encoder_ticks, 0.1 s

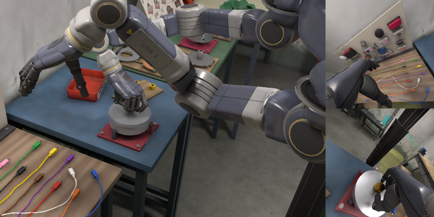R joints 34 74 -90 56 103 -106 -132, 466 -226 90, 0 0 -100, -92 40 0, 21, tips 17 21 107, 17 72 107, 6 43 70, -10 40 61, -22 40 55. L joints -44 74 40 81 -48 -98 -12, 590 67 337, 0 0 -100, -100 0 0, 96, tips 15 12 123, 21 -106 124, 4 -106 125, -13 -107 122, -28 -104 102. Torso joints 627. Base. Camera 351 742 803, 1 -81 -58, -99 -8 9
2439,2886,1021,2683,3224,838,546,21,17,21,107,17,72,107,6,43,70,-10,40,61,-22,40,55,1552,2894,2500,2971,1502,936,1906,96,15,12,123,21,-106,124,4,-106,125,-13,-107,122,-28,-104,102,627,0,0,2048

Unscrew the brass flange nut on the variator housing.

2531,2862,1043,2740,3264,936,756,19,17,23,107,17,71,108,6,44,74,-10,40,64,-22,40,57,1550,2892,2500,2973,1502,936,1906,96,15,12,123,21,-106,124,4,-106,125,-13,-107,122,-28,-104,102,628,0,0,2048
